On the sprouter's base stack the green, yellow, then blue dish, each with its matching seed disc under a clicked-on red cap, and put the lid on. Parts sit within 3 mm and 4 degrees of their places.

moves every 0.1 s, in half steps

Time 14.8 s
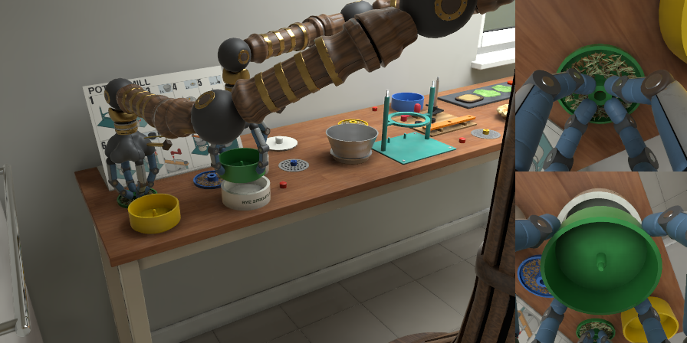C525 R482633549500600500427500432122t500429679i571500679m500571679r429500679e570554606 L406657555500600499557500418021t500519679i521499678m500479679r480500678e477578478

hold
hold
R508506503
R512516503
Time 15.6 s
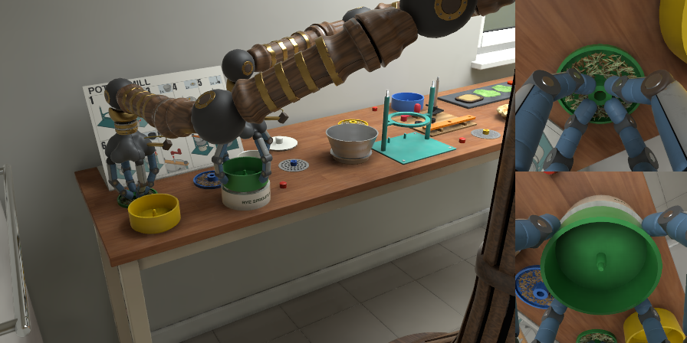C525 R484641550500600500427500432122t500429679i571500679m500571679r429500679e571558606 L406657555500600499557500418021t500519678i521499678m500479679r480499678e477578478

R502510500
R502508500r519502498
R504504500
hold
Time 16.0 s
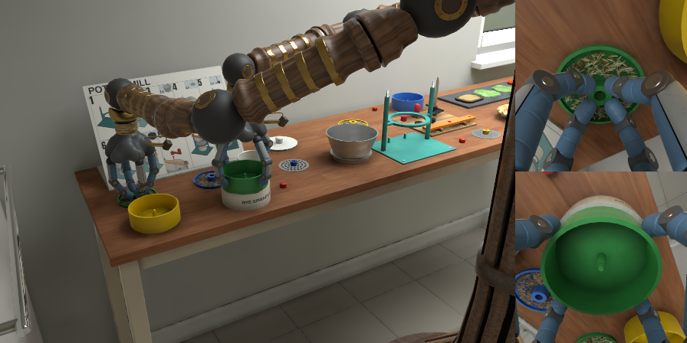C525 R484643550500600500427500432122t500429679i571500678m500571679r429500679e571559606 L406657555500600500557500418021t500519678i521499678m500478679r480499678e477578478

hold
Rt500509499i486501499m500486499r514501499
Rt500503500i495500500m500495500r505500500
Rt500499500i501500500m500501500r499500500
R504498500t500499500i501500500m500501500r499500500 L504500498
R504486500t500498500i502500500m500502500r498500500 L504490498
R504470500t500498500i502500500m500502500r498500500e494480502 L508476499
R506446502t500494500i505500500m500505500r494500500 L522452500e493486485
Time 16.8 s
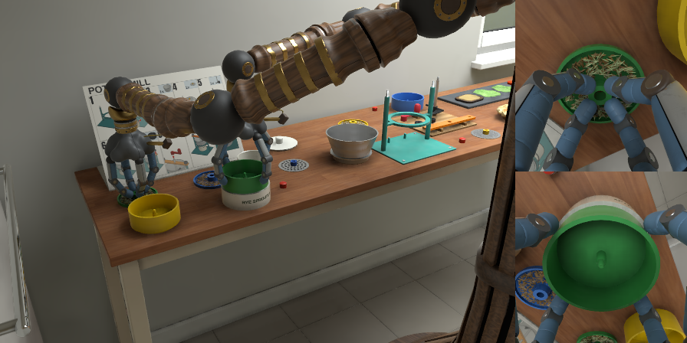C525 R483640550500600500426500432128t500426679i574500679m500574679r427500679e571557607 L407655555500600499558500418021t500519678i521499678m499478679r480499679e477578477

R513430511t500503500i497500500m500497500r503500500 L542436497e494490472
R533442538t500510500i490500500m500490500r510500500 L565436492e500502464
R553462568t500512500i488500500m500488500r512500500 L581442494
R562478584t500512500i488500500m500488500r512500500 L589450494500500498500
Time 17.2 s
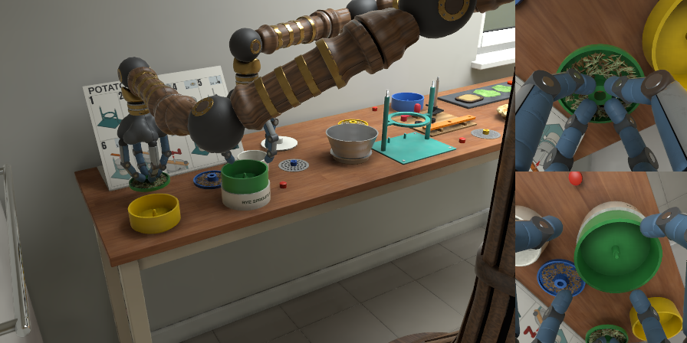C525 R490628558499600500427499432114t500433679i567500679m500567679r433500679e577552618 L419642554499600500557501418021t500519678i521499678m499478679r480499679e477579467

R566488589t500512500i488500500m500488500r512500500e559500572 L593458494
R566494587t500512500i488500500m500488500r512500500e563500569 L595460494i483498491m499520489r514500493e504502466
R566496587t500512500i488500500m500488500r512500500e568502565 L595462492e489470459
R568498587t500512500i488500500m500488500r512500500e570504561 L595464490e485460461
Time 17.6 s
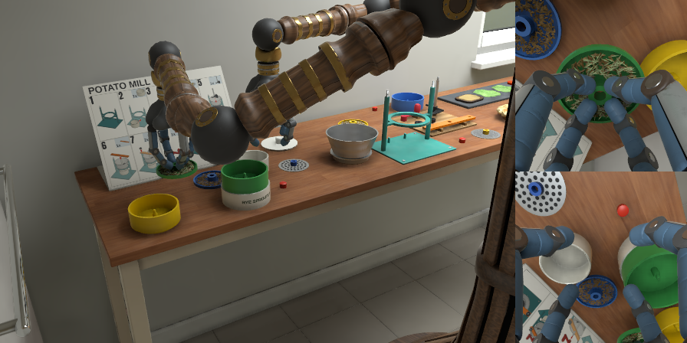C525 R504626578499600500427499432085t500448679i553500679m500553679r447500679e593552635 L440633553499600500558501418021t500519678i521499678m499478679r480499679e479579457

R566500587t500512500i488500500m500488500r512500500e572502557 L597466491e484458467
R566502587t500512500i488500500m500488500r512500500e575502551 L599468493e482452473
R566500589t500512500i488500500m500487500r512500500e577502547 L599472493e485458479
R566502589t500511500i488500500m500487500r512500500e577500543 L599476493e487462485
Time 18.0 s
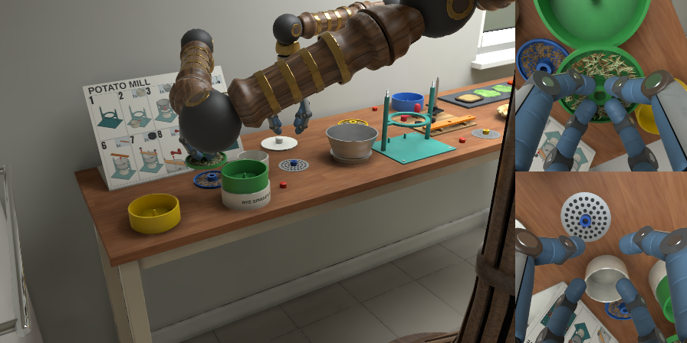C525 R518626598499600500427499432055t500464679i539500679m500539679r461500679e611552648 L461627552499600500558501418021t500519678i521499678m499478679r480499679e476570449

R566502587t500505500i495500500m500494500r506500500e577500539 L599480491e489466491
R563502580t500503500i495500500m500495500r506500500e574500533 L593492492e496488498
R557502572t500503499i496500499m500496499r504500499e566498527 L581506494e504510502
R542502553t500506498i492500497m500491497r508500497 L550516495t499486492i484499492
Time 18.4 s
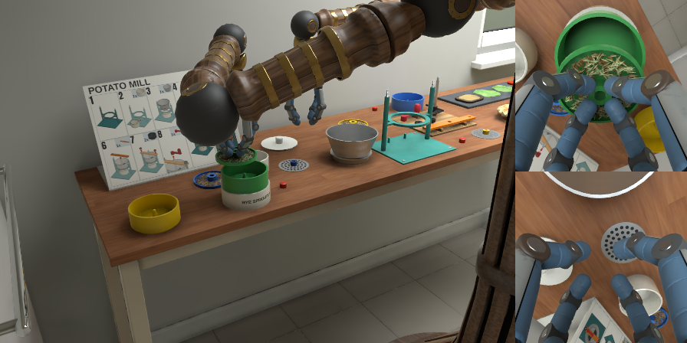C525 R532627616499600500427499432041t500470679i531500679m500530679r470500679e629552656 L481626550499600500558501418021t500519678i521499678m499478679r480499679e475567446

R526502534t500501499i499500499m500498499r502500499 L522518498
R511500515t500498501i500500501m500501501r499500501 L508512499
hold
R502498498m500502501 L502498498
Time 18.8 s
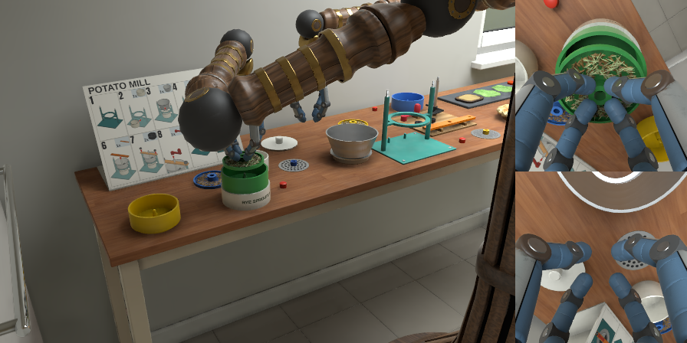C525 R535628621500600500427500432038t500471679i530500679m500528679r471500679e633552658 L483629550500600500558500418021t500519678i521499679m499478679r480499679e476569446

hold
L504500500
L506510500
L506520498
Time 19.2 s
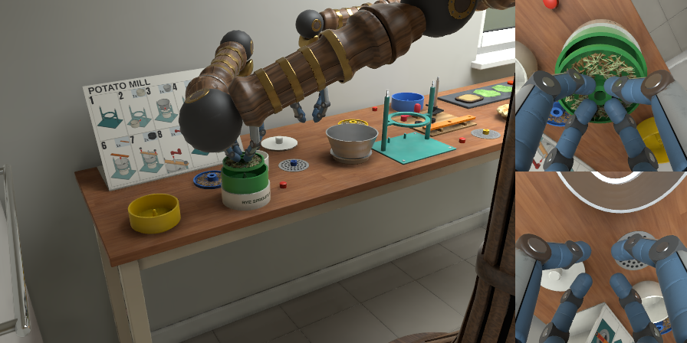C525 R535628621500600500427500432039t500471679i529500679m500529679r471500679e633552658 L484630550500600500557500418021t500519678i521499679m499478679r480499679e476570446

L504524496
L502526496
L502524500
L504520500
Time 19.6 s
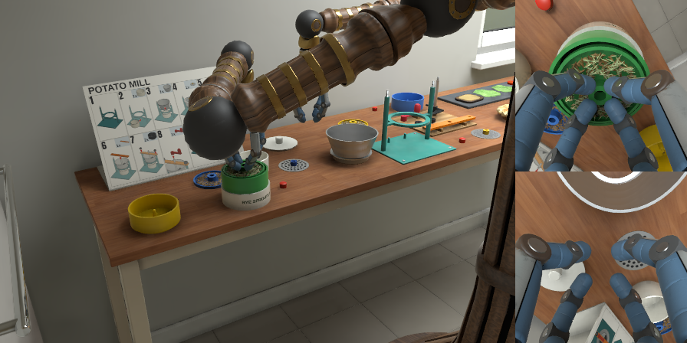C525 R535628621500600500427500432039t500471679i529500679m500529679r471500679e633552658 L484636549500600500558500418021t500519678i521499679m499478679r480499679e478573446

L504520500
L502520500
L502518500
L504518498
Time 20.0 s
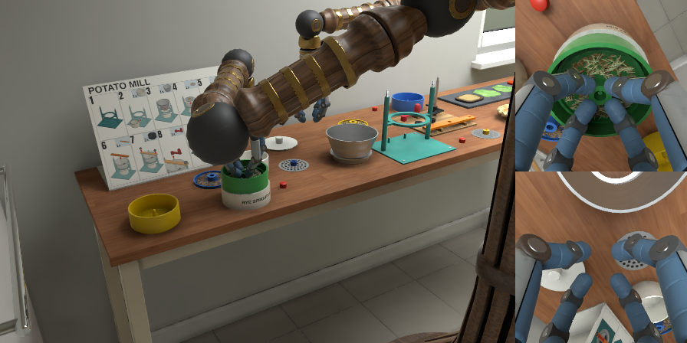C525 R535628621500600500427500432039t500471679i529500679m500529679r471500679e633552658 L484641549500600500557500418021t500519678i521499679m499478679r480499679e479575445

L504518498t499486492m500520488r514499493
L502516500e500502504
hold
hold
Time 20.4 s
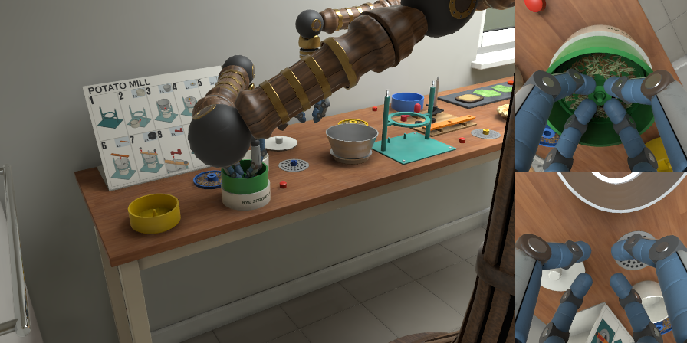C525 R535628621500600500427500432039t500471679i529500679m500529679r471500679e633552658 L484644549500600500558500418021t500518678i521499679m500478679r480499679e479576445

hold
R509500511 Lt499493496i492500496m500510495r507500497
R520500525 Lt500499500i499500500m500501500r501500500
R537502547 L504498500t500501500i501500500m500499500r499500500
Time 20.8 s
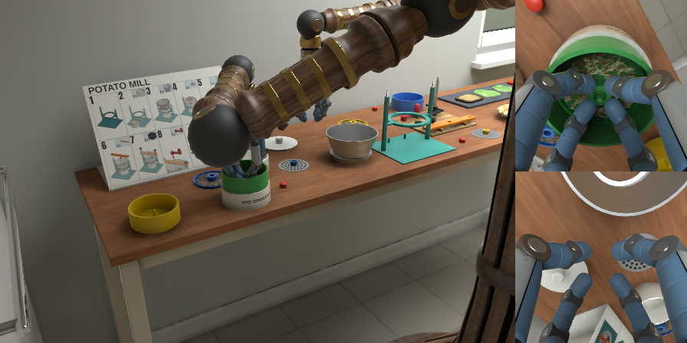C525 R537628623500600500427500432039t500471679i529500679m500529679r471500679e635552658 L484644549500600500558500418022t500519678i522499679m500477679r480499679e479576445

R552502564e559494516 L504496500t500501500i501500500m500499500r498500500
R561502576e569490517 L504488500t500502499i502500499m500498499r498500499
R564502583e573496513 L504474500t500502499i502500499m500498499r497500499
R564504585e572498509 L502450498t500505500i504500500m500496500r495501500
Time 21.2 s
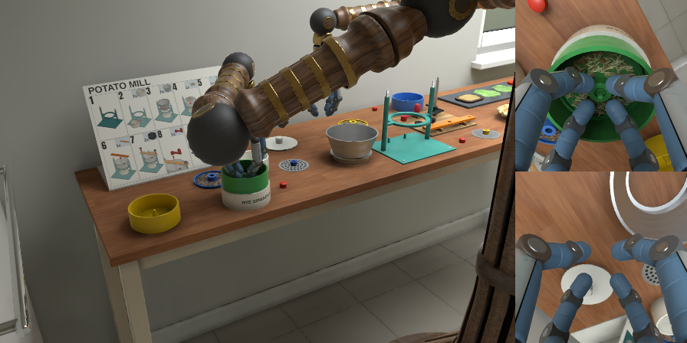C525 R549629640500600500427500432039t500471679i529500679m500529679r471500679e651551662 L484641550500600500558500418027t500522678i524499678m500475678r477499678e479575445

R564504585e568496507 L506432500500496500500t500505500i503501500m500498500
R564504583e564496504 L519432509500484500500t500504501e480468523
R563506582e560496502 L537446521500472500500e473456536
R562508584e556496500 L552466530500468500500e481472549
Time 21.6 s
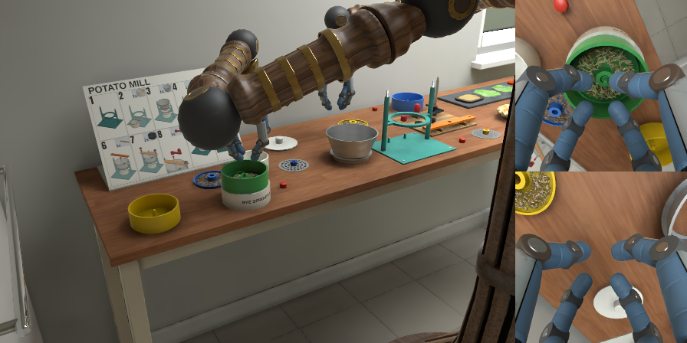C525 R563630659500600499427499432039t500471679i529500679m500529679r471500679e667550663 L488628552500600500567500426034t500527679i527500678m500473678r473500679e475567449

R564512585e552498498 L564486536500468500500e490500557
R563514580e548502495 L568502537500466500500e488492561
R561518578e540504495 L564512534500466500500e490492559
R555528572e532508494 L558528532500468498500e502518552
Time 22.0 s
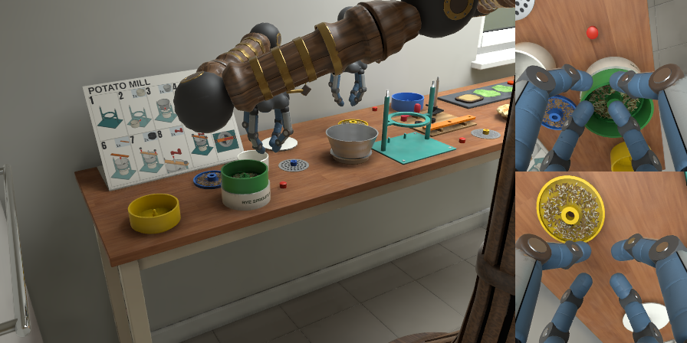C525 R576634678500600499427499432039t500471679i529500679m500529679r471500679e679550662 L502627560499600500584501446034t500527679i527500678m500473678r473500679e472566461

R546534559e522514494 L552544528500468498500e513542543
R528532536e508516495 L537556519500468500500e518550525
R513526515e498514496 L521560509502470500500e521548513
R504514502 L510548503502478500500e518536503
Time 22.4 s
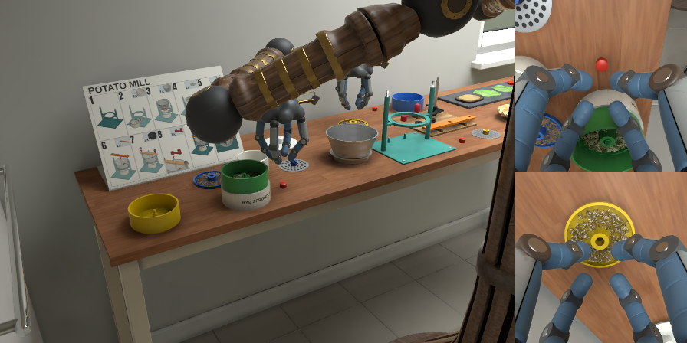C525 R583641688500600499427499432039t500471679i529500679m500529679r471500679e683553661 L510639565500600499595500468034t500527679i527500679m500473678r473500679e476575467

L504530498502486500500e512524499
L502514496e506512498
Le500502502
L500498498500500500500
